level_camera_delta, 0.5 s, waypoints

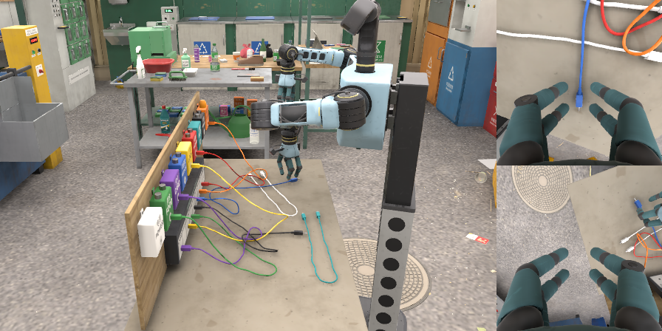R 160 542 1912, -2 100 1, -32 0 -95, 30, tips 18 -23 131, 19 24 131, -19 23 131, -19 -24 131. L 158 762 1655, 2 100 1, -47 0 88, 30, tips 19 23 131, 19 -23 131, -19 -23 131, -19 23 131. Base. Camera 1657, -1 40 92, 100 1 0

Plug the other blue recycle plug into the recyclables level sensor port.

R500500500500500500501i500500500m500500500r500500500 L498518501500506501490t500495500i500505500m500505500r500495500 B500500500
